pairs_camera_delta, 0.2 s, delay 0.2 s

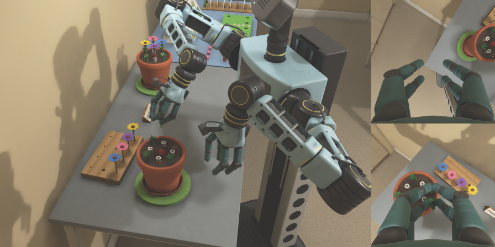R -92 -21 1262, -52 79 32, -45 -57 69, 0, tips 19 -8 131, 19 5 131, -19 12 132, -19 -12 132. L 85 104 1001, -25 80 54, -34 -59 73, 35, tips 19 26 131, 19 -26 131, -19 -26 131, -19 26 131. Base. Camera 1038, 0 -78 -63

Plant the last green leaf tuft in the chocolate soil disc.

R: position x=+46 y=+57 z=+1 rotation rx=-0.1 ry=+1.3 rz=+0.3 thumb thumb_x=+0 thumb_y=+3 thumb_z=-1 index index_x=+0 index_y=-5 index_z=-2 middle middle_x=+0 middle_y=-8 middle_z=-3 ring ring_x=+0 ring_y=+8 ring_z=-3 | L: position x=+0 y=+1 z=+0 grip=+1 thumb thumb_x=+0 thumb_y=+0 thumb_z=+0 index index_x=+0 index_y=+0 index_z=+0 middle middle_x=+0 middle_y=+0 middle_z=+0 ring ring_x=+0 ring_y=+0 ring_z=+0 | base forward=+0 left=+0 turn_left=+0.0
